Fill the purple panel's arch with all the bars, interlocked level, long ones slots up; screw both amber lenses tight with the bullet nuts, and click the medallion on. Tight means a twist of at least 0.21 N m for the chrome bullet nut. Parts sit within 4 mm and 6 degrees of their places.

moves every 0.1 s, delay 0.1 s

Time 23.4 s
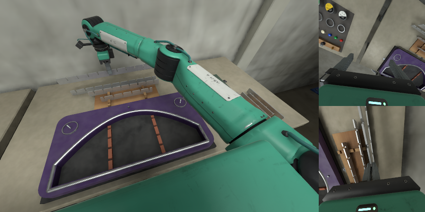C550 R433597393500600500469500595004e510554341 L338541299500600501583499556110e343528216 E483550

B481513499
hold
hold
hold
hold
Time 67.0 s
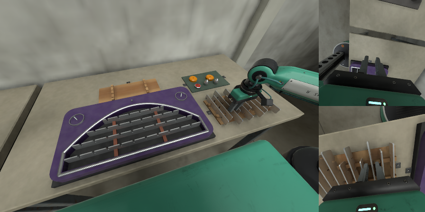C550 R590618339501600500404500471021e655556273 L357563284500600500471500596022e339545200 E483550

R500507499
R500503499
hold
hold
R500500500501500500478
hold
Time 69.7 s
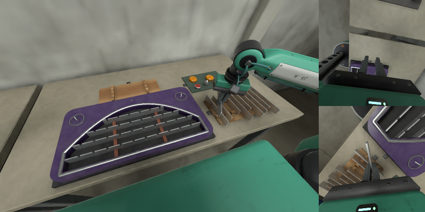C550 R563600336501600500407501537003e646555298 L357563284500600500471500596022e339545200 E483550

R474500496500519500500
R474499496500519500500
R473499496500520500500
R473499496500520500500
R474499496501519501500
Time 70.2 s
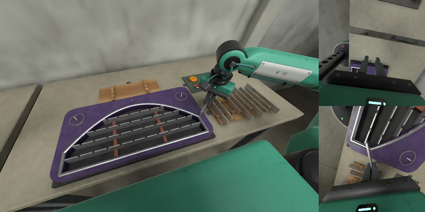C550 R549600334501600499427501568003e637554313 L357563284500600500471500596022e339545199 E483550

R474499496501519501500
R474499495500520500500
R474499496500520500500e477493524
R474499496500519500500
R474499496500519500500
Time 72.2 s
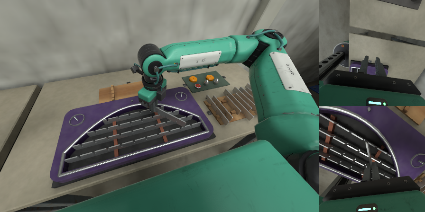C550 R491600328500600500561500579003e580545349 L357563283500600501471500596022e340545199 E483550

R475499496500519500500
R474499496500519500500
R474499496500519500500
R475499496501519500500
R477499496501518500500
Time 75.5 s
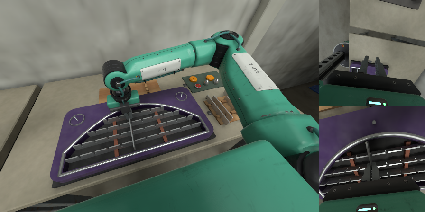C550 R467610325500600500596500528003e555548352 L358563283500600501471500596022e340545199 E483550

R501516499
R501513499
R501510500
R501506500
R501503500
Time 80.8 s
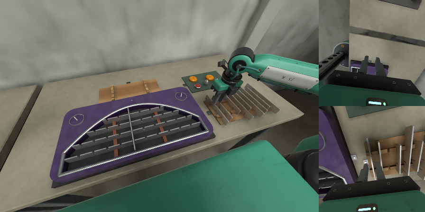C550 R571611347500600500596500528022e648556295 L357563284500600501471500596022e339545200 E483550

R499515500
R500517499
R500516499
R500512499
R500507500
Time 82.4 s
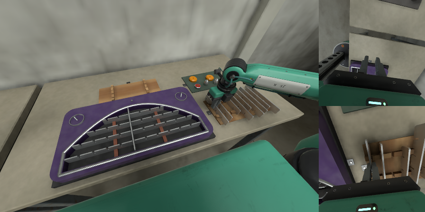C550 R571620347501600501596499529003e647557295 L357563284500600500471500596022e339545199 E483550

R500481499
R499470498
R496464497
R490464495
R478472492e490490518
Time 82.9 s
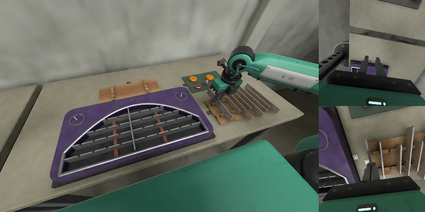C550 R568605346500600501596500529003e647555297 L357563284500600501471500596022e339545200 E483550

R467482489
R457491486
R451498483
R449500483
R449500482e462489543
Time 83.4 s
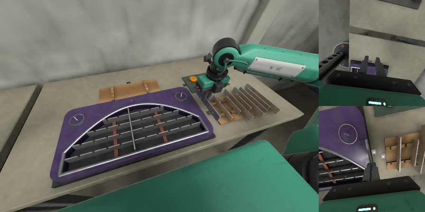C550 R545600339501600501596499529003e635551316 L357563284500600500471500596022e339545199 E483550

R449499482
R449499483
R449499483
R449499483e448490535
R449499482
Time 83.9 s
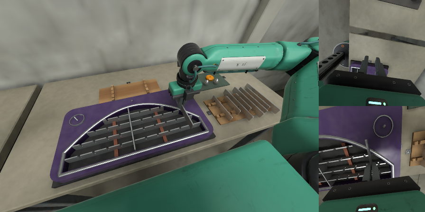C550 R517600331501600501596499529003e609545337 L357563283500600500471500596022e340545199 E483550

R449499482499500501500
R449499482
R449499483
R449499483
R449499483
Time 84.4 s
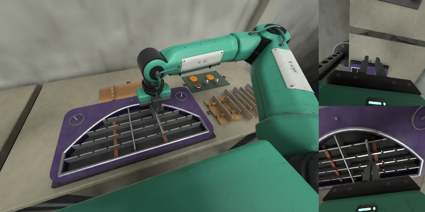C550 R489600322501600500596499529003e577542350 L357563283500600500471500596022e340545199 E483550

R450499483e441494506
R450499483
R450498483
R451499483499501501500
R454499484
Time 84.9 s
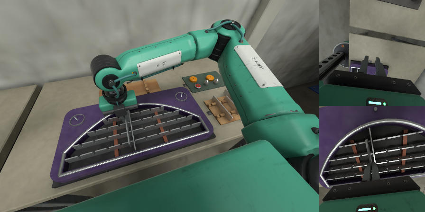C550 R461601314501600500596499529003e546540351 L358563283500600500471500596022e340545199 E483550

R459500486
R470503489
R480507493
R490511497
R497512499
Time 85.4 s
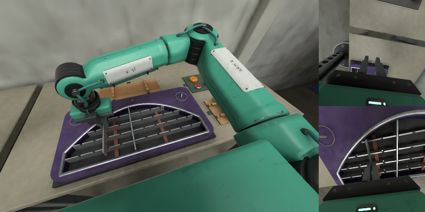C550 R446604309500600500596500528003e530542348 L358563283500600501471500596022e340545199 E483550

R501509499
R501505499
hold
hold
hold
hold
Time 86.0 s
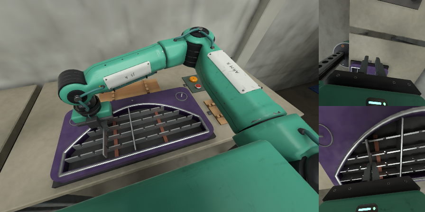C550 R445607309500600500596500528003e529544348 L358563283500600501471500596022e340545199 E483550

hold
R502499500
R503499500
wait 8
R499502500
R498506501501499500500
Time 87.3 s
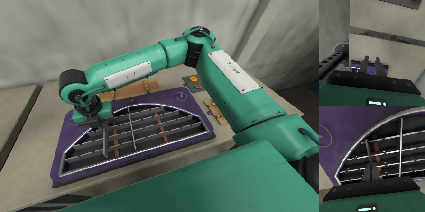C550 R446607309500600500596500528003e530544348 L358563283500600501471500596022e340545199 E483550

R499511501
R500514500501500500500
R501515500
R501515500
R501513500
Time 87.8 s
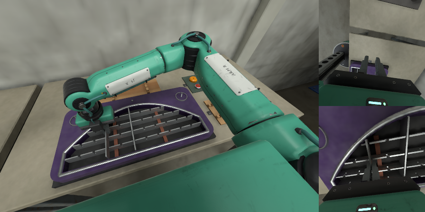C550 R445615310500600501596499529003e528548348 L358563283500600501471500596022e340545199 E483550

R500511499
R500507499
hold
R501501500
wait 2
R501500500500500500519
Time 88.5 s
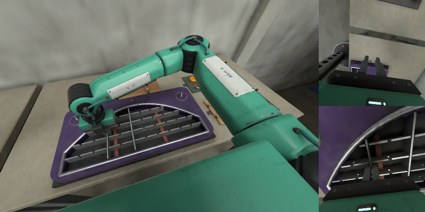C550 R445618310500600501596499529003e528550348 L358563283500600501471500596022e340545200 E483550

hold
R501499500
R501498499
hold
hold
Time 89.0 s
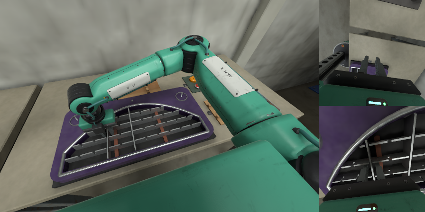C550 R445618310500600501596499529022e528550348 L358563283500600501471500596022e340545199 E483550

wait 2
R501491499
R502482499
R506473501
R513470503
R527477508
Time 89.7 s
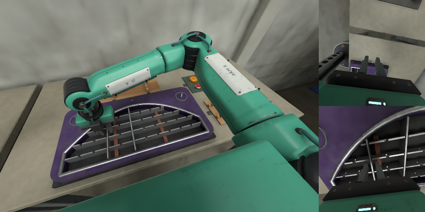C550 R446610310500600501596500529022e531544348 L358563283500600501471500596022e340545199 E483550

R542489513
R555496518
R562499520500500500500
R566500520e571499502
R566500520
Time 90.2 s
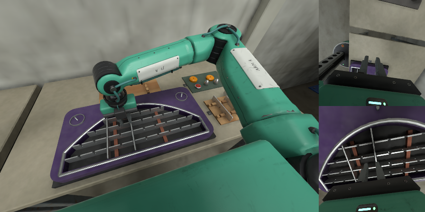C550 R472605318500600501596500529022e562543351 L358563283500600501471500596022e340545199 E483550

R566499521
R566500521
R566500521
R566500521e573506471
R566500521e571505464
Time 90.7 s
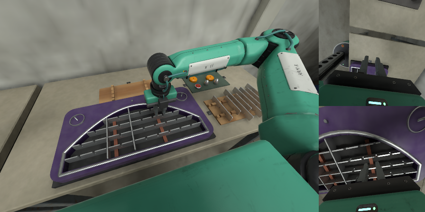C550 R507605329499600501596500529022e603546341 L357563283500600501471500596022e340545199 E483550

R566500521e568506458
R566500521e562509454
R566500522e556510451
R566500522
R565500521
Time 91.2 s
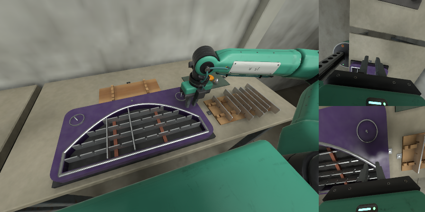C550 R542605340499600500596501529022e635551315 L357563283500600501471500596022e339545199 E483550

R564499520
R561499520
R551500517
R539502513
R524507508
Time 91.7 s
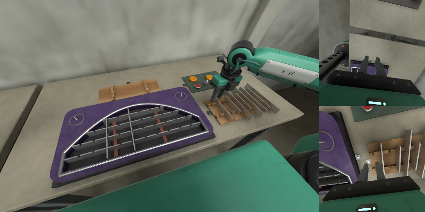C550 R573605350499600500596500529022e648556294 L357563284500600501471499596022e339545200 E483550

R512510504
R505509501
R502505500
R500502499
hold
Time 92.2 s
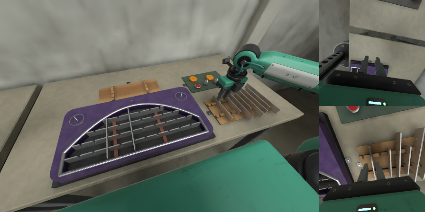C550 R578610351500600500596500529022e649556292 L357563284500600500471500596022e339545200 E483550

hold
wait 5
R499500499
hold
hold
hold
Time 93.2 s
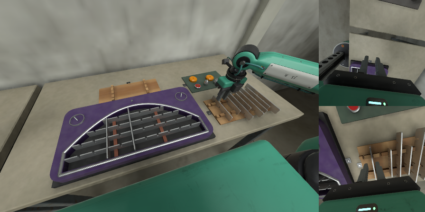C550 R577610351500600500596500529022e649556292 L357563284500600500471500596022e339545199 E483550

R501506499
R501513499
R501517499
R501517499
R501515499
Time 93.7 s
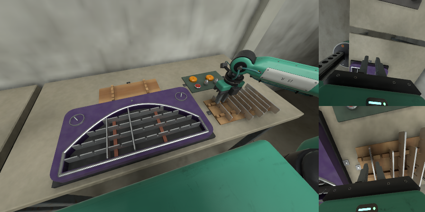C550 R578617351500600500596500529022e649557292 L357563284500600500471500596022e339545199 E483550

R500512499501500500500
R500507499
R500503500
hold
hold
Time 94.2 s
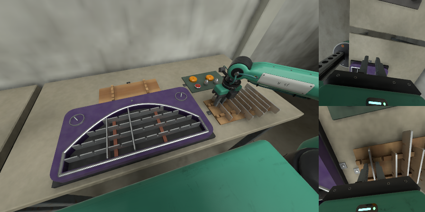C550 R578620351500600501596499529022e649557292 L357563284500600500471500596022e339545200 E483550

R501499499500500500478
hold
hold
hold
hold
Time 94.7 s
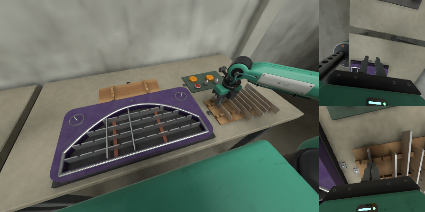C550 R578620351501600501596499529003e649557292 L357563284500600500471500596022e339545199 E483550

hold
R499496499
R499491499
R499479498
R499467498
R495462496
R488463494
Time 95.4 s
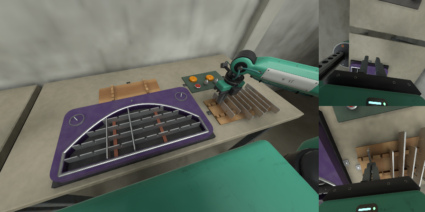C550 R577610351500600501596500529003e649556292 L357563284500600500471500596022e339545200 E483550

R476472491e491491518
R464483487e486489526
R454493484e481489534
R449498481e475489539
R447499481
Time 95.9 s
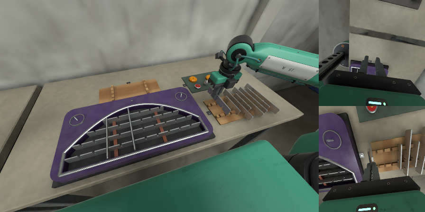C550 R559600345501600501596499529003e641551307 L357563284500600500471500596022e339545200 E483550

R447499481
R447500480
R446500480
R446499481e453488541
R447499481e449487538
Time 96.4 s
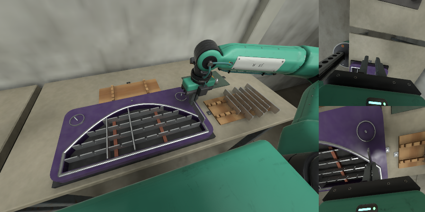C550 R530600336501600501596499529003e619546330 L357563283500600500471500596022e339545199 E483550

R447499481
R447499481499500501500
R447499481
R447499481
R448499480e436492517
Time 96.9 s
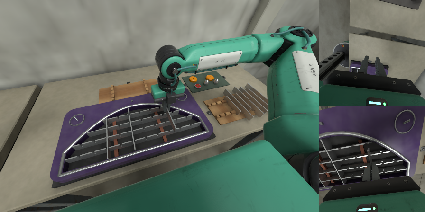C550 R501600326500600500596499529003e588541347 L357563283500600500471500596022e340545199 E483550

R448499481
R448499481
R447499481
R448499481
R448499481
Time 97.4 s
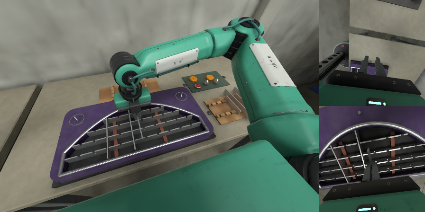C550 R472600316500600501596499529003e554538351 L358563283500600500471500596022e340545199 E483550

R448499481499500501500
R448499482
R451499483
R455499484
R465501487
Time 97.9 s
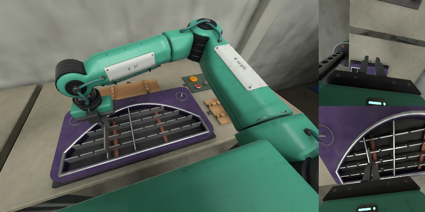C550 R444600307500600500596500529003e525539345 L358563283500600500471500596022e340545199 E483550

R476505491
R488510496
R495512499
R499510499500500500500
R501505499
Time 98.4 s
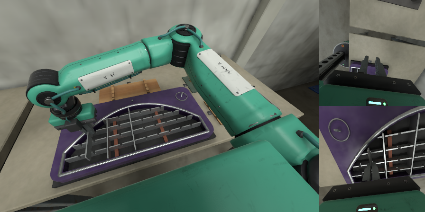C550 R434605304500600500596500529003e517542343 L358563283500600501471500596022e340545199 E483550

hold
R502500500
hold
hold
hold
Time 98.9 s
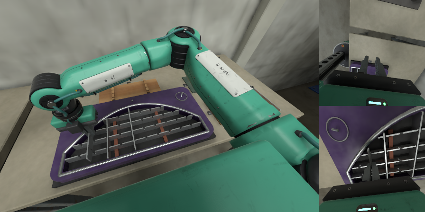C550 R434606304500600500596500529003e518542343 L358563283500600501471500596022e340545199 E483550

hold
hold
R502498499
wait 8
R501503500
R500508501500501501500
R500513501
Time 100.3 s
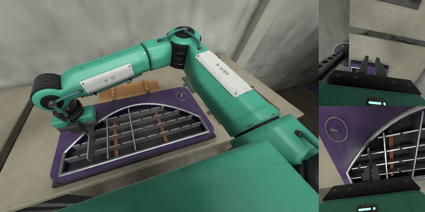C550 R434608304500600500596500528003e518543343 L358563283500600501471500596022e340545200 E483550

R500515501
R500515499
R501515499
R501514500
R501511500
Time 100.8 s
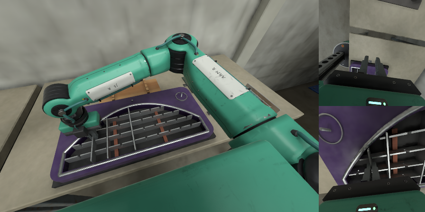C550 R434616305500600500596500528003e517547344 L358563283500600501471500596022e340545200 E483550

R501506500
R500502500
R500501500
hold
hold
R501499500
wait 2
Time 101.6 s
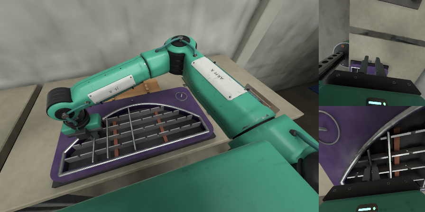C550 R434618305499600500596500528003e517548344 L358563284500600501471500596022e340545200 E483550

hold
R501499499
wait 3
R501499500500500500519
R501500500
hold
hold
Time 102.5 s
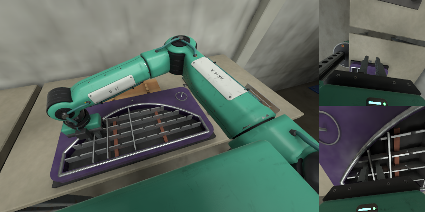C550 R434618305500600500596500528022e517549344 L358563283500600501471500596022e340545199 E483550

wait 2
R501492499
R502483500
R506473501
R512468503
R527476507
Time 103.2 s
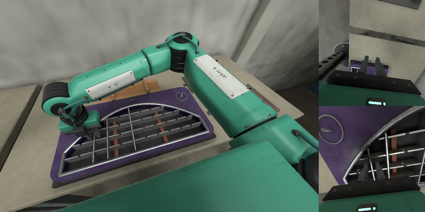C550 R435610305499600500596500528022e520543344 L358563283500600501471500596022e340545199 E483550

R542488512
R555496517
R563499519
R566500519501500500500
R567500519
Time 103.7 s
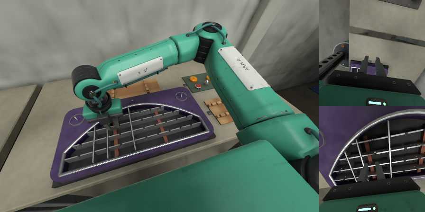C550 R461605313499600500596501528022e549541351 L358563283500600501471500596022e340545199 E483550

R567500519
R567500520e573501494
R567500520e576502488
R567500520e576504481
R567500519500499499500e574506474
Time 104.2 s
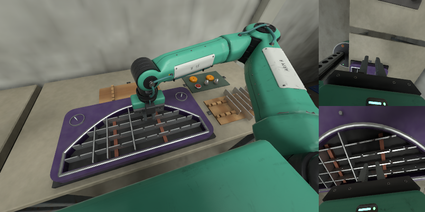C550 R496605323498600500596501528022e590543346 L358563283500600501471500596022e340545199 E483550

R567500519e574507467
R567500520500500499500
R567500520
R567500520
R567499520
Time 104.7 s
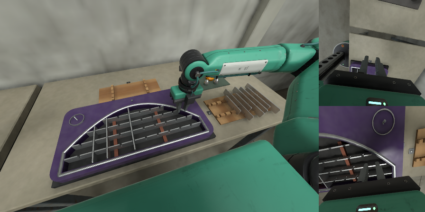C550 R528605332499600500596501528022e621547329 L357563283500600501471500596022e340545199 E483550

R567499520
R567500520
R567500520
R567499520
R565499520
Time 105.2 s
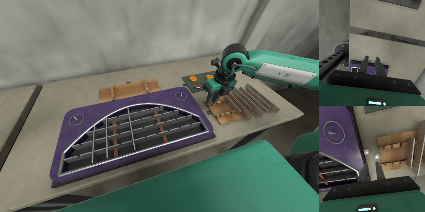C550 R566605343499600500596501528022e648555294 L357563284500600501471500596022e339545200 E483550

R561500518
R550501515
R538503512
R523508507
R512511503
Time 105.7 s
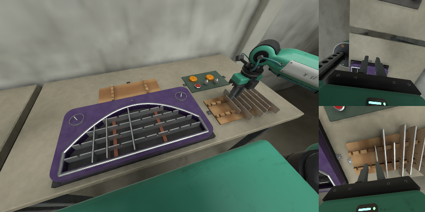C550 R593606351499600500596501528022e653558280 L357563284500600501471500596022e339545200 E483550

R504509501
R501505500
R500502499
hold
hold
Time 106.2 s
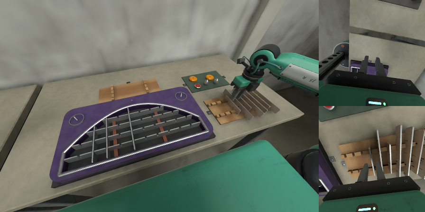C550 R595610351500600500596500529022e653558280 L357563284500600500471500596022e339545200 E483550

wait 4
R499500499
hold
hold
hold
R501506499
R501512499501499499500
